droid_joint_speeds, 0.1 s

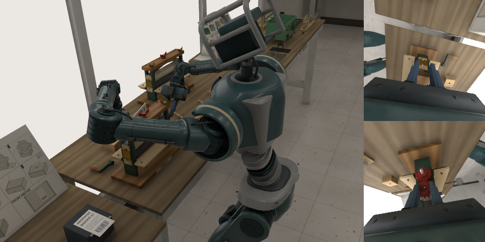R joints 69 56 -73 105 -72 64 129, 450 -133 153, 0 65 -76, -100 -2 -2, 26. L joints 116 46 -112 106 106 -83 -34, 445 205 216, 0 0 -100, 100 1 0, 25. Torso joints 389. Base. Camera -400 1070 986, 47 -72 -51, -86 -51 -5

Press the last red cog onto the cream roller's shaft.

[0.00, 0.00, 0.00, 0.00, 0.00, 0.00, 0.00, 1.00, 0.00, 0.01, 0.00, 0.01, 0.00, 0.00, 0.01, 0.77, 0.000, 0.000, 0.000, 0.00]
